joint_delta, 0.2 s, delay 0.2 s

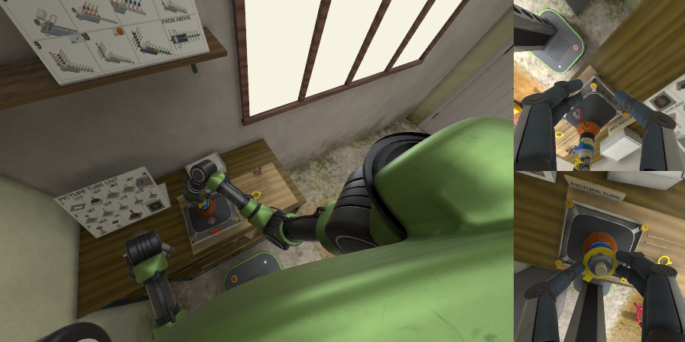R joints -30 12 97 37 -92 102, 483 77 1064, 16 4 -99, 35 -93 2, 42, tips 0 -29 145, 12 31 146, -12 30 146. L joints 1 -24 135 -24 -78 -142, 349 270 1073, 0 0 -100, 76 65 0, 46, tips 0 31 145, 12 -31 147, -12 -31 146. Torso joints 829. Base. Camera 94 -29 1820, 47 -23 -85, -43 -90 0

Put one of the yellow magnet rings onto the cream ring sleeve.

R500499495500506496485t500510497i500492498m500491498 L500500500500500500501t500500500i500500500m500499500 B500500500
